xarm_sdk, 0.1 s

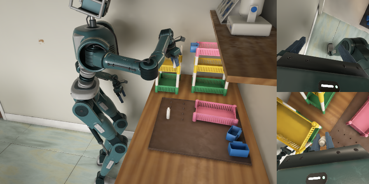R 517 -84 1044, 35 18 -92, 47 -88 1, 18. L 167 331 560, 35 -11 -93, -17 -98 5, 110. Base. Camera 223 -1310 1554, 4 87 -50, 100 -6 -2
right.set_servo_cartesian([517.2, -83.9, 1043.6, 179.6, -23.4, 28.3])
right.set_gripper_position(136)
left.set_servo_cartesian([166.8, 331.4, 559.8, 176.6, -21.4, -8.5])
left.set_gripper_position(850)
base.move(0.0, 0.0, 0.0)

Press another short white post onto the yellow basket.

right.set_servo_cartesian([526.7, -53.7, 1053.3, 179.6, -23.3, 31.5])
right.set_gripper_position(0)
base.move(0.1, 0.0, 0.0)
